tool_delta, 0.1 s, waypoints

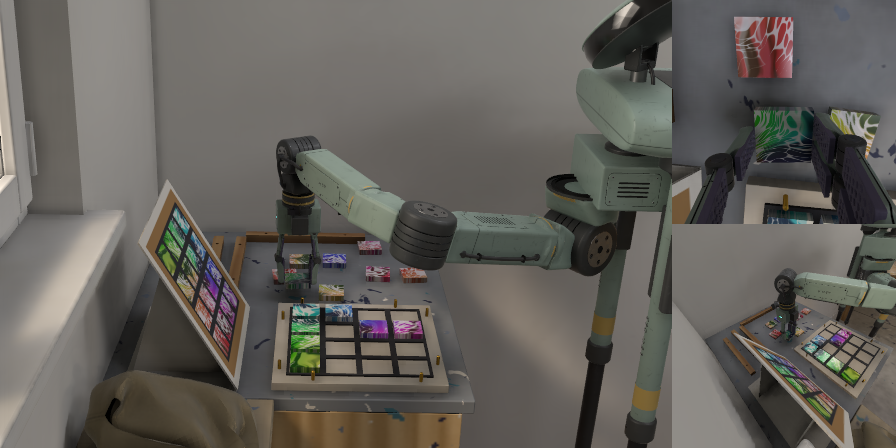R -55 796 1723, 0 100 0, 99 0 13, 49. Base. Camera 847, 1 37 93, 100 -3 0

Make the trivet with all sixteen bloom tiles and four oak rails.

R430521476497501441491 B500500500
